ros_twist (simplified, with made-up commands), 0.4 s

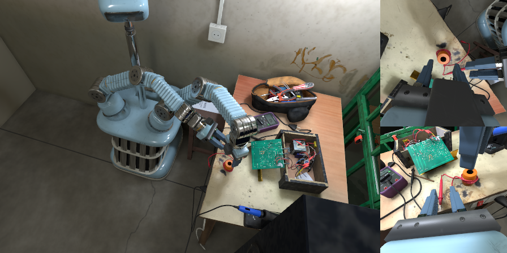R 265 548 795, 15 87 -47, 98 -18 0, 31. L 352 595 840, 0 0 -100, -77 -64 0, 51. Camera 864 540 1729, -56 -14 -82, -29 96 4

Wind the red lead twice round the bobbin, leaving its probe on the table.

right_twist: {linear: {x: 0.028, y: -0.119, z: 0.013}, angular: {x: 0.00, y: 0.00, z: 0.00}}
right_gripper: {position: 0.031}
left_twist: {linear: {x: -0.001, y: -0.001, z: 0.046}, angular: {x: 0.00, y: 0.00, z: 0.00}}
left_gripper: {position: 0.051}
